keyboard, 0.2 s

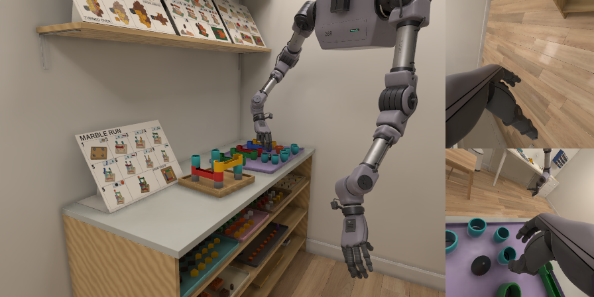R 227 392 1627, 0 100 -1, 23 -1 -97, 50, tips 15 14 124, 23 79 126, 5 80 125, -11 40 66, -27 38 59. L 429 563 843, 53 84 -12, 64 -31 70, 96, tips 15 12 123, 26 -105 124, 5 -106 125, -16 -106 122, -40 -102 103. Base. Camera 1224, 0 24 97, 100 0 0

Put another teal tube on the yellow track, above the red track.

R> d1 w1
